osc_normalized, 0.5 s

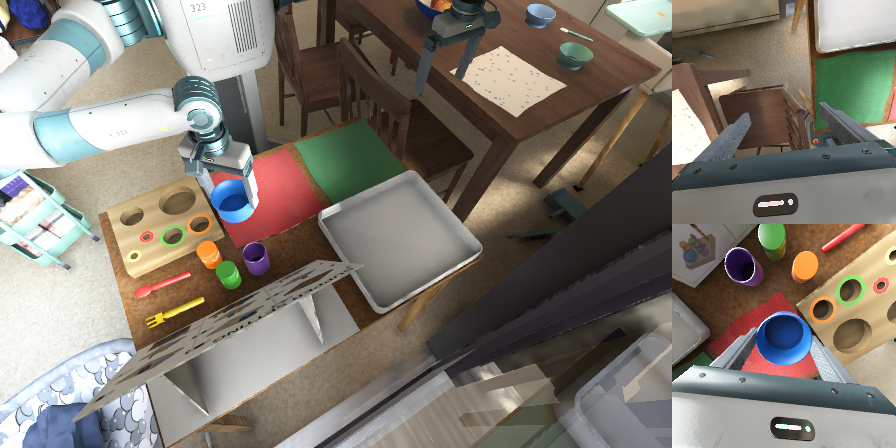R 521 -174 103, 2 1 -100, -70 -71 -2, 94. L 512 417 209, 0 0 -100, 0 -100 0, 128. Base. Camera 1026 -227 750, -43 30 -85, 51 86 5

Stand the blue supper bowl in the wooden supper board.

[-0.474, -0.508, -0.002, 0.000, 0.000, 0.000, -0.35, 0.000, -0.002, 0.001, 0.000, 0.000, 0.000, -1.00, 0.000, 0.000, 0.000]
